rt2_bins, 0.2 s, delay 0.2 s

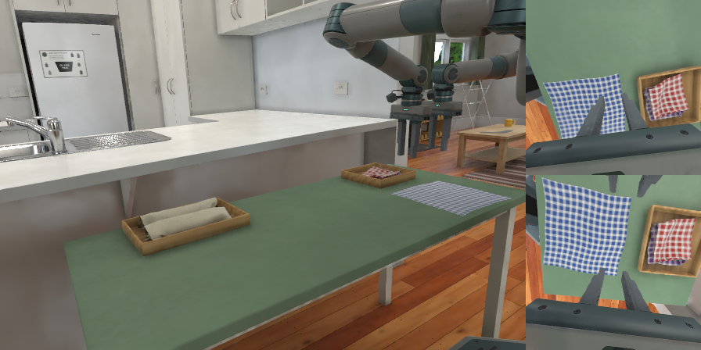R 501 -230 149, 3 0 -100, 100 -3 3, 38. L 507 -60 148, 3 0 -100, 100 -4 3, 39. Base. Camera -260 1013 413, 82 -51 -25, -54 -84 -5

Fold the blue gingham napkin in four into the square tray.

0 108 120 115 128 129 128 179 109 135 115 128 128 127 178 128 128 128
